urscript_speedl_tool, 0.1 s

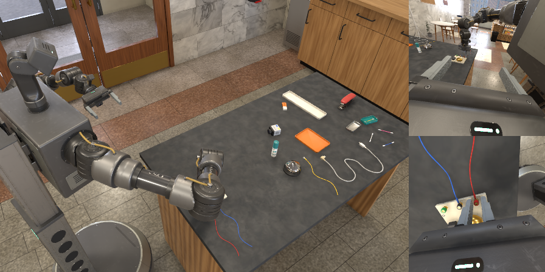R 5 1156 772, 0 100 0, -84 0 -54, 20. L -428 885 1082, 68 13 -72, -73 9 -67, 110. Base. Camera 1187, 0 70 72, 100 0 0

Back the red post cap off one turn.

speedl(in_tool([0.000, 0.000, 0.000, 0.00, 0.00, 0.00]), a=5) # right
rq_move(209) # right
speedl(in_tool([0.000, 0.000, 0.000, 0.00, 0.00, 0.00]), a=5) # left
rq_move(0) # left
set_base([0.000, 0.000, 0.00])
